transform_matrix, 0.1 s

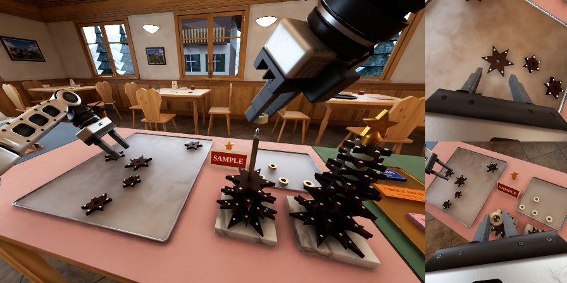R 379 -12 1067, 50 40 -77, 63 -78 1, 27. L 501 443 867, 17 -52 -84, -95 -30 0, 59. Base. Camera 130 19 1131, 87 19 -45, 21 -98 0
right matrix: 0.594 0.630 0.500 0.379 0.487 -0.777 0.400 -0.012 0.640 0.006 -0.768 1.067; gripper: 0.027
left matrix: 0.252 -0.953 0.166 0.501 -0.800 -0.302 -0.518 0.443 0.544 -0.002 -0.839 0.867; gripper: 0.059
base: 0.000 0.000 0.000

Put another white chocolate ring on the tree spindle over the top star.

right matrix: 0.595 0.630 0.500 0.380 0.486 -0.777 0.400 -0.012 0.640 0.005 -0.768 1.059; gripper: 0.000
left matrix: 0.252 -0.953 0.166 0.502 -0.800 -0.302 -0.518 0.436 0.544 -0.002 -0.839 0.856
